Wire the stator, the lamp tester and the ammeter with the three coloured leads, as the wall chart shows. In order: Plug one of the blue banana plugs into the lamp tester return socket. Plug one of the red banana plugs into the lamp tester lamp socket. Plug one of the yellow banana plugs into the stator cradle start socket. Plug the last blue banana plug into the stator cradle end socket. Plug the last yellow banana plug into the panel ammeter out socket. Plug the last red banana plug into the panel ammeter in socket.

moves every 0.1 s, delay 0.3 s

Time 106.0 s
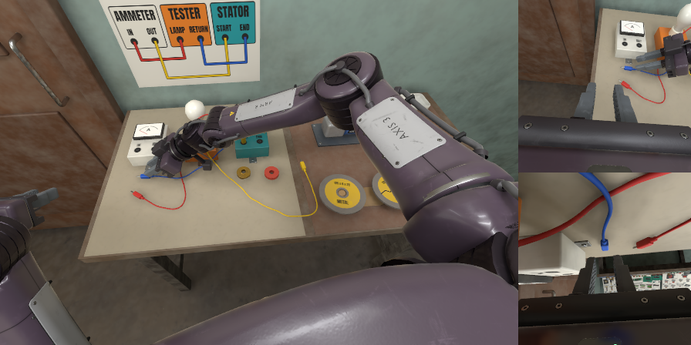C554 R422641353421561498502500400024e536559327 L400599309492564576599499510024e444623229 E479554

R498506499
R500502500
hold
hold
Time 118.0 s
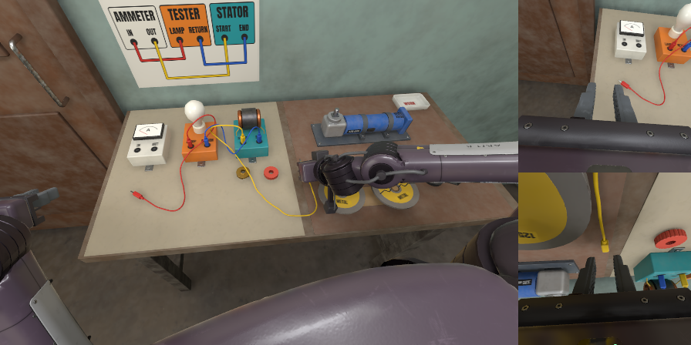C554 R537640358486571569402500480024e617555294 L400599310492564576599500510024e444623230 E479554

R499511504
R500506501
R500502499
R499500499
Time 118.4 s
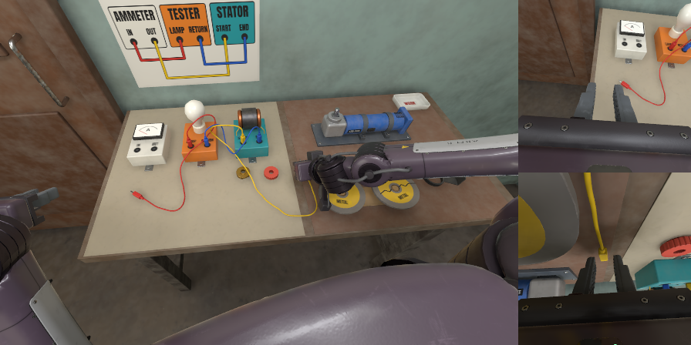C554 R536645362486571568402500480024e614556298 L400599310492564576599500510024e444623230 E479554

hold
R499499499500500500476
hold
hold
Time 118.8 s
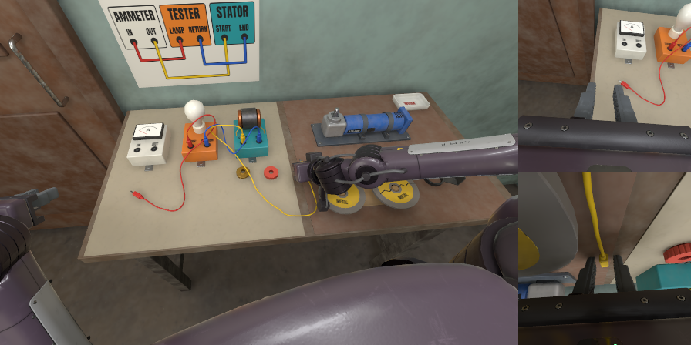C554 R536647363486571569402500480024e613556300 L400599310492564576599500510024e444623230 E479554

hold
hold
hold
hold
hold
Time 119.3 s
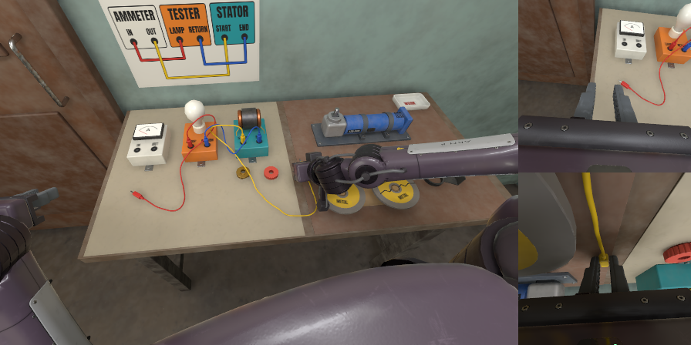C554 R536647363486571568402500480011e613556300 L400599310492564576599500510024e444623230 E479554

R500494498
R500486498
R500475496
R499465494500501500500
R498457491499503502500
